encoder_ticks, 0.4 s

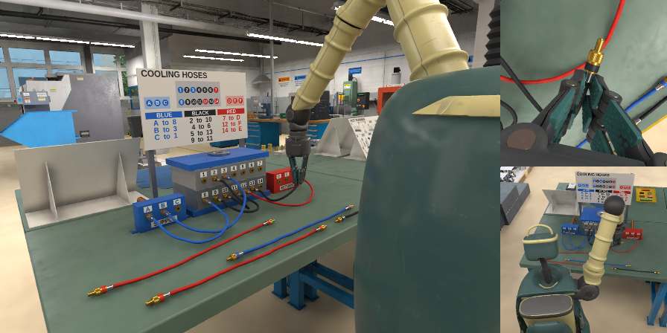R joints 161 18 -23 118 -16 -37 61, 573 -504 116, 1 -4 -100, -97 -25 0, 9. Torso joints 549. Base. Camera 73 458 391, 59 -78 -21, -80 -59 -3
3880,2247,1791,3389,1867,1621,2740,9,549,0,0,2048

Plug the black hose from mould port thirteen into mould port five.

3873,2281,1880,3348,1794,1579,2579,5,549,0,0,2048
